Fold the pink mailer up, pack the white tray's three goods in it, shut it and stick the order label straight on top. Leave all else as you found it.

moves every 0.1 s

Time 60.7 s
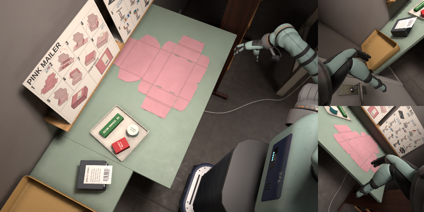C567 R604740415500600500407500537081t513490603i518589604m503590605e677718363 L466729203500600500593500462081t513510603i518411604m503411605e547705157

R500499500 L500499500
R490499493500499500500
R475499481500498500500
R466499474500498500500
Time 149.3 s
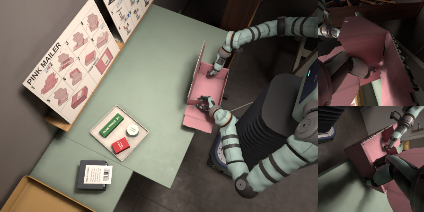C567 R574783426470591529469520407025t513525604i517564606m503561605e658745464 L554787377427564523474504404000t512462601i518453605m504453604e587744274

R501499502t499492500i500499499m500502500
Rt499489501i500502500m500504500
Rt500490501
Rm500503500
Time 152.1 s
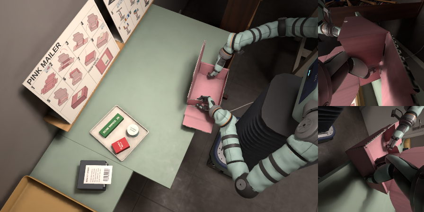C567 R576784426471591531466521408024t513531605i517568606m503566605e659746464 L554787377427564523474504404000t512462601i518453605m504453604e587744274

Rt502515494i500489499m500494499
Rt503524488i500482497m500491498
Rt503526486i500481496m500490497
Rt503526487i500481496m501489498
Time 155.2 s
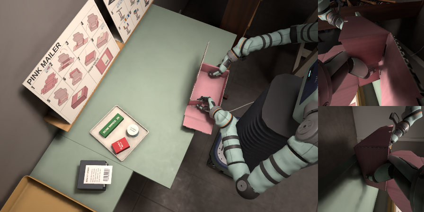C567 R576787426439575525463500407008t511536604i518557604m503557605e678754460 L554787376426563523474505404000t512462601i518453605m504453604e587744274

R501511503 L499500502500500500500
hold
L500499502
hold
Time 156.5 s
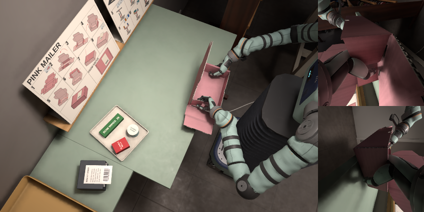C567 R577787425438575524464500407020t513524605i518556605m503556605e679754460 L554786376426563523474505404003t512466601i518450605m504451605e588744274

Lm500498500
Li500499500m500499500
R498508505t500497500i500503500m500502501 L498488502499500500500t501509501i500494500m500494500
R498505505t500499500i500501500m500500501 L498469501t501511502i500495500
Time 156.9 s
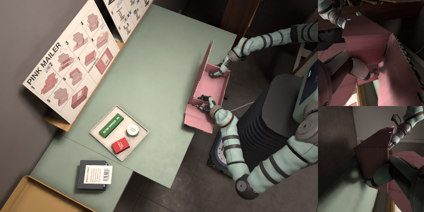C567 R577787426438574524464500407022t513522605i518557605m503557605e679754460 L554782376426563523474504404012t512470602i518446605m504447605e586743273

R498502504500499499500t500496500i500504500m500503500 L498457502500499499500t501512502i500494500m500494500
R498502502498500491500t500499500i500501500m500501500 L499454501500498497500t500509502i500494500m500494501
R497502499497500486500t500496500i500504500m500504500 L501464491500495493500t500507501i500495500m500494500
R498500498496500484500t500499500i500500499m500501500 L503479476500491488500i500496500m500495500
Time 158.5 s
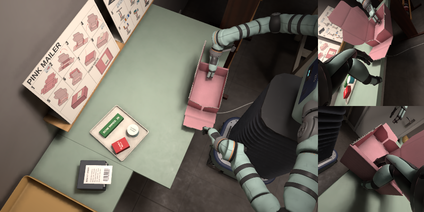C567 R575788423503600506465507407040t512513605i518566605m503565605e648739464 L559769325486599500535505406051t512492604i518429605m504429605e594691242

R500501497 L501526493500492488500t500505500i500496500m500496499
R501503499 L500529498500492489500t500503500i500497500m500497500
R501505500 L500521500500494492500
R502507500 L501508501
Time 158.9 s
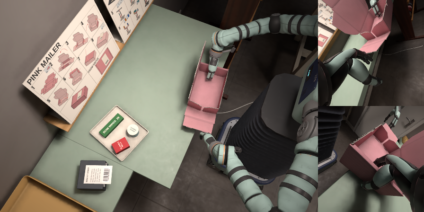C567 R574789422502600506465506407042t512511604i518565605m504566605e648739464 L559780324500600500544500410057t512495604i518426605m504426605e593700243

R502508501
Ri500503501m500501501 L500499501500500500500
Rt501501500m500502501
hold
Ri500504501
hold
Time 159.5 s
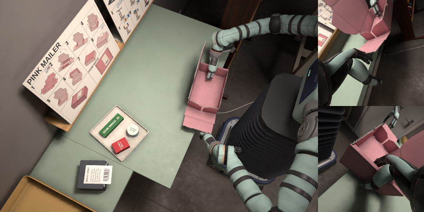C567 R574789422502600505465505406041t513511604i518565605m504566605e648740464 L559780324500600500544500410057t512495604i518426605m504426605e592701243

Rt500501500m500503501
Ri500505501 L499498500
hold
Rt500501500
Ri500506501
hold
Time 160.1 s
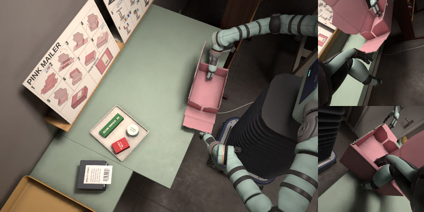C567 R574789422502600505465505406041t513512604i518565605m504566605e648740464 L559780324500600500544500410057t512495604i518426605m504426605e592701244

Rt500501500m499503501 L502499504
Ri500507500 L507498517
Rm499503501 L511496528
Rt500501500 L510493526500501500500
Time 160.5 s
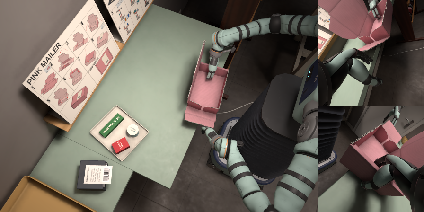C567 R574789422502600505465505406041t513512604i517565605m503566605e648740464 L562779332500600500544500410057t512495604i517426605m504426605e592707245

Rm500504501 L505488522499503500500i501498500
Ri501508501 L501477524500504500500
L498469529500505500500
Rm500504501 L496472534500508500500
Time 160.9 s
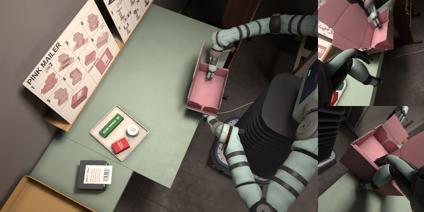C567 R574789422502600505465505406041t513512604i518566605m503567605e648740464 L562769343500600500538500407058t512496604i518425605m504426605e585709250

Ri501508500 L495480537500511500500
Ri501509500 L495485539500513500500
L497488539501515500500
L500492535501516500500
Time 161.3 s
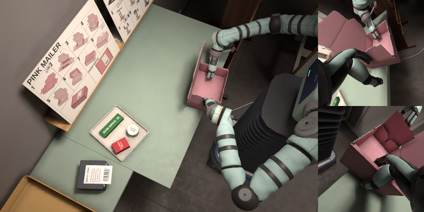C567 R574789422502600505465505406042t513512604i518566605m504567605e648740464 L561763360500600500517500402058t512496604i518426605m504426605e574714263

Rm500504502 L503497531500516500500
Ri500509501 L504502527500516500500
Rt499500500 L503506523500516500500t500497500i500499500m500501500
L502511519501515500500t500499500
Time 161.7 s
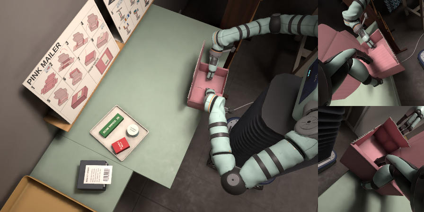C567 R574789422502600505465505406042t513512604i518566605m504567605e648740464 L562765371500600500493500400054t513495604i517430605m504426605e568718275

Rm499504502 L500514515501514500500t500499500i500498500m500501500
L499516510500512500500t500499500i501497500m500502500
Ri500510500 L499517506500510500500t500497500i500499500m500503500
L499518503500507500500t500495500i500502500m500501500
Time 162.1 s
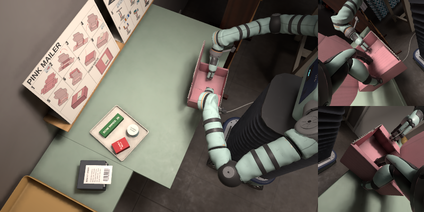C567 R575789422501600504465505406042t512512604i518566605m503567605e648740464 L562773375500600500475500403051t513493604i518429606m503429605e567723282

Rt501500500m500503501 L499518500500504501500t500490500i500507500m500502500
L498516499499502504500t501481498i500514499m500505500
L497513499497501507500t501482497i500513498m500506499
L496510499496500509500t502474493i499518496m500509498
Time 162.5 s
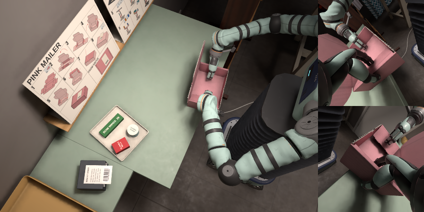C567 R575789422501600505465505406042t513512604i518567605m503567605e648740464 L561779375493600497472496404035t513484604i518438605m504434604e568726283

L497509499496500510500t502477494i499514497
L498508500496501511500t501477494i499513497m500508499
L498508501496501511500t500481495i500509498m500505500
L499506501496501511500t500486497i500504500m500502501
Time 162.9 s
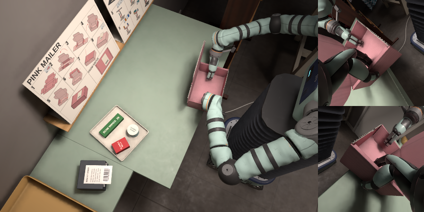C567 R575789422502600505465505406042t513512604i518566605m503567605e648740464 L560782374477597492473485405020t514478603i517448603m504443603e568727284

L499506501497501511500t500489498i500500501m500499501
Ri501510501 L499507500498502510500t499491499i500498501m500497501
L499506498499502510500t500488497i500502499m500499500
L499504497501501508500t501479493i500509497m500503499
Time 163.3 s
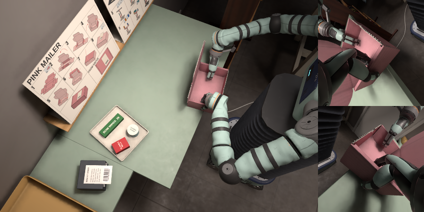C567 R575789422501600504465505406043t513512604i518567606m503567605e648740464 L559784374462592491473480406023t513477604i517444604m504441604e569730285

L499502497501501506500t501478492i500512496
Ri501509500m500502501 L498501497i500514496
L498501497500500502500t502475491i500519495m500506499
L497501496i500520494m500507498
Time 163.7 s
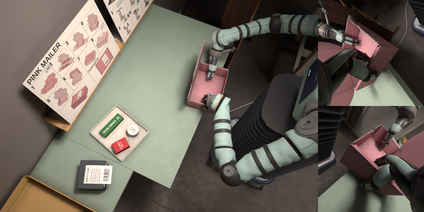C567 R575789422501600504465504406043t513512604i518567606m503567606e648740464 L559783373458591493473480406019t513475603i518443605m503444604e570730283

Rm500502501 L496502496
hold
hold
Ri501509499m500501501
L497502497
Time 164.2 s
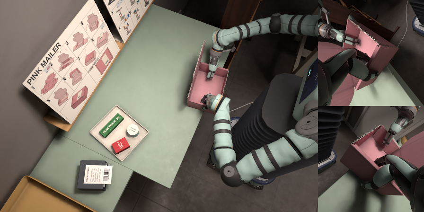C567 R575789422501600504465504406043t513512604i518567606m503568605e648740464 L559783373458591493473480406018t514474604i518443605m503444604e570730282

Ri501508500 L497501497
Rm500501501 L497500497
Ri500505500
hold
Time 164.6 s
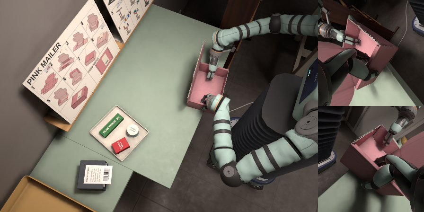C567 R575789422501600504465504406044t513512604i518569605m503567605e648740464 L559783373458591493473480406016t514473603i519444605m503445603e570730282

Ri500504500 L498499498
hold
Ri500503500 Lt500477490i498519493m500507498
Ri500503501
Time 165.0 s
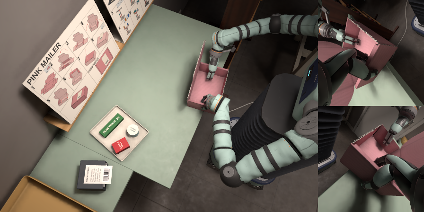C567 R574789422501600504465505406043t513512604i518569605m503566605e648740464 L558783372458590492473480406010t514470603i518448604m503448602e570730282

Rt499500500
Ri500502501 Lt501479490i500514495
L500498501499500500500m501504500
Rm500503501 Lt501478490i499515494
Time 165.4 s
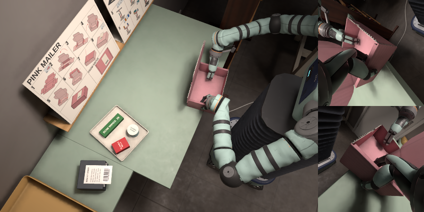C567 R574789422501600504465504406043t512512604i518568605m503566605e648740464 L558783372458590492473479406005t513469603i519452604m503451602e570730282

Ri500501501 L500498501499500500500t501477490m500505499
hold
L500498501
Rm500504501
Ri500501500
Rt501500500i500500501
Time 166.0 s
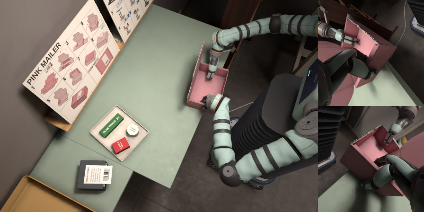C567 R574789422501600504465504406043t512512604i518568605m503566605e648740464 L558783372458590491473478406005t513469603i516452604m503452603e570730283

L500500500503501504500t500483492i501511496m501503498
L500503499509501509500t499487495i501508498m501502499
L501506498512502511500t499490496i501506498m500501499
Ri500499500 L501509497512502511500t499492498i500505499
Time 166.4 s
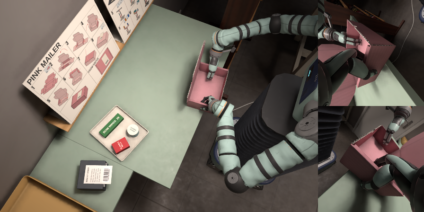C567 R575789422501600504465504406044t513511604i517568606m503568606e648740464 L558784372447585504473487404005t511469603i518452604m503451603e574733278

L500510497511502510500t500493498i500504499m500501500
L500508498509501509500t502494498i500503499
Rt500501501i500499500m500502501 L500507499508501508500t503495498
L500507499508501507500t503496499m500501499
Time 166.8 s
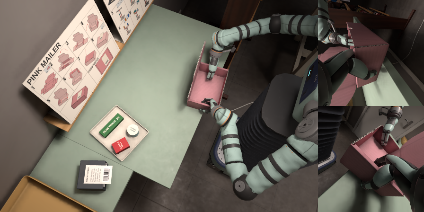C567 R574789422501600504465504406044t513511605i518568606m503567605e648740464 L558787372437576516472498404006t510470603i518451605m504451604e583739272

Ri500498500 L500506499506500505500i500503499
L500506498502500504500t503494499i499504499m500499501
L500507498
Rm501501501
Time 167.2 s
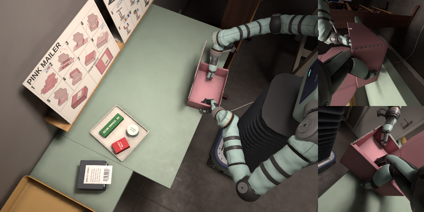C567 R575789422501600504465504406044t513512605i517568606m503568605e648740464 L559787372435574518473499404007t511470604i517452604m504450604e586741271

Rt499501499i500497499 L499507498502501503500
hold
Rt499502499
Ri500497500m501500501
Rt499500500i500498501m501502502
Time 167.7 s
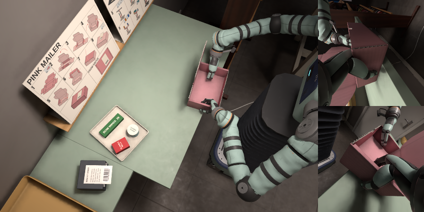C567 R575789422501600504465504406042t513513604i517567605m503567605e648740464 L559787372435574518473500404007t511471604i517452604m504450604e586741271

R501493501t500499500 L499505498501501502500t503488496i500506498m500502499
R501473501t500498500i501499501e496489508 L498502498500501499500t504486495i500508497m500503499
R500457500t500497500i500502500m500502500 L497499499500500498500t504486495i500509497m500503499
R500451500i500503500m499500499 L498496499500500497500i499510496
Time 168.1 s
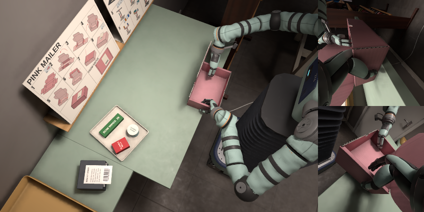C567 R574779422502600506465506407044t512511604i518566606m504570606e647736467 L558787372438576517473500404005t511469603i518452605m504450604e585740271

R497455502i500503500 L492495500500502498500m500504499
R492461506500501500500 L480496501500503499500t502487495
R496472511499507501500 L473499501500503500500
R506484515498513502500 L471499501500503500500
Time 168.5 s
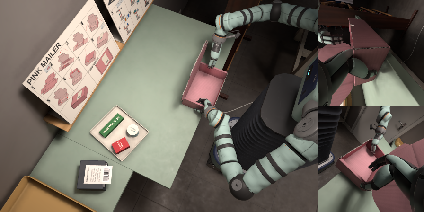C567 R572762425502600506461506408047t512510604i518569606m503569605e645727472 L550787372440578519470500405005t511469603i517453605m503450605e578733272

R514491518498516502500 L472498501500504500500
R518495519498517503500 L473498501500504501500
R519496518498518503500 L472499501500503501500
R519497517498518503500e533505510 L471499501500503500500
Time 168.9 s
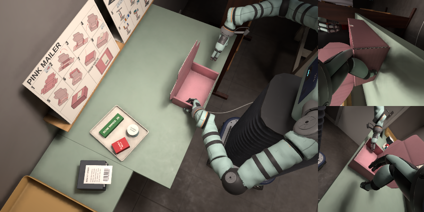C567 R579760433498600503438501422047t512510604i518569606m503569605e658727479 L537787373441578522464500407005t511469604i517453604m503451605e570724276

R519497517498517503500 L472498501500504500500
R519497517497517503500t500499500i500501500 L472498501500504500500
R519497517497517503500 L479498500
R519496518498517503500
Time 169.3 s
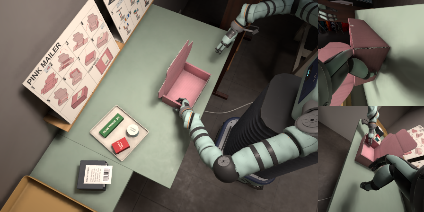C567 R587759440494600500419495441048t512509604i518569606m503569605e674727482 L525787373443578526460500408005t511469604i517453604m503451605e561711285

R519496517498517503500
R519496516498517503500m500501500 L502498499
R519496516498518503500
R518497517498518503500
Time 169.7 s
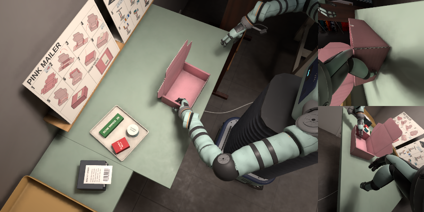C567 R595757448489599499407489465048t512509604i518570606m503570605e689726484 L525786373443578525460500408005t511469604i517453604m503451605e560710285

R518497517498517502500e528500497
R519497517498517502500t501499500i500501500
R519497517499517503500
R518496516499517503500 Lt503488496i500508497
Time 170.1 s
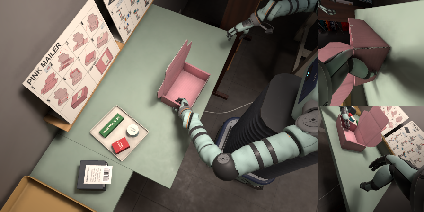C567 R603756456484599500402484491049t513509604i518570606m503570605e702725482 L525787373443578525460500408005t511469604i517453604m503451605e560710285

R513497511499512502500 Lt501495499i500504499m500501500
R506499504500505501500 Lt500501500i500499500m500499500
hold
Lt500501500i500498500m500498500
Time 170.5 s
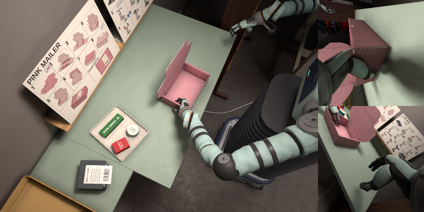C567 R606756459482598501402482502050t513508604i518570606m503570605e706725480 L525787373443578525460500408008t510471604i517451605m503450605e560710285

Lt500502500i500498500m500497500
Lt500504500i500496500m500496500
Lt501506500i500494500m500496500
Lt502504500
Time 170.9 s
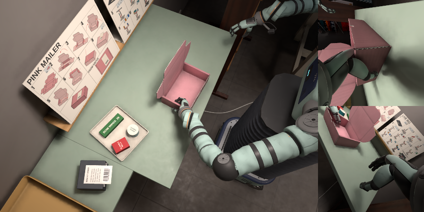C567 R606756459482598501402482502050t513508604i518570606m503570605e706725480 L525787373443578525460500408016t511475604i517447605m503446605e560710285

Li501497500
Lt501502500i501498500m500498500
L501484500t501506500i501494500m500494500
L501463500t500502500i500498500m500498500
